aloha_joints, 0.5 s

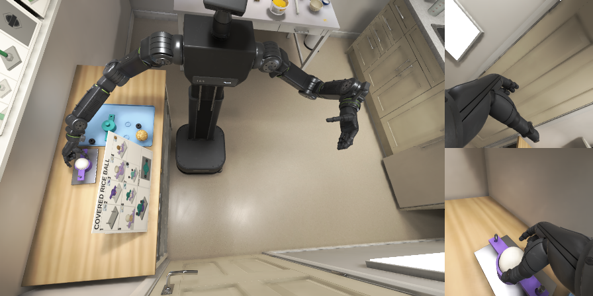R joints -19 45 25 65 72 -28 19, 374 -645 81, 45 28 -85, 52 -85 0, 47, tips 12 -2 104, 12 80 105, 5 37 62, -8 33 56, -17 33 50. L joints 2 58 44 121 92 -62 88, 449 367 603, 48 -88 -2, -86 -47 20, 81, tips 13 10 103, 18 -89 104, 3 -89 105, -11 -90 102, -24 -88 86. Torso joints 922. Base. Camera 730 -113 1161, -37 16 -92, 5 99 15
[0.030, 1.008, 0.775, 2.103, 1.610, -1.083, 1.540, 1.00, 0.013, 0.010, 0.103, 0.018, -0.089, 0.104, 0.003, -0.089, 0.105, -0.011, -0.090, 0.102, -0.024, -0.088, 0.086, -0.337, 0.794, 0.428, 1.141, 1.253, -0.483, 0.339, 0.59, 0.012, -0.002, 0.104, 0.012, 0.080, 0.105, 0.005, 0.037, 0.062, -0.008, 0.033, 0.056, -0.017, 0.033, 0.050, 0.922, 0.000, 0.000, 0.000]

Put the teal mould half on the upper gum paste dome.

[0.029, 1.008, 0.776, 2.104, 1.611, -1.084, 1.540, 1.00, 0.013, 0.010, 0.103, 0.018, -0.089, 0.104, 0.003, -0.089, 0.105, -0.011, -0.090, 0.102, -0.024, -0.088, 0.086, -0.739, 0.787, 0.812, 1.636, 1.093, -0.706, 0.679, 0.59, 0.012, -0.002, 0.104, 0.013, 0.080, 0.105, 0.005, 0.037, 0.061, -0.008, 0.033, 0.056, -0.017, 0.033, 0.050, 0.922, 0.000, 0.000, 0.000]
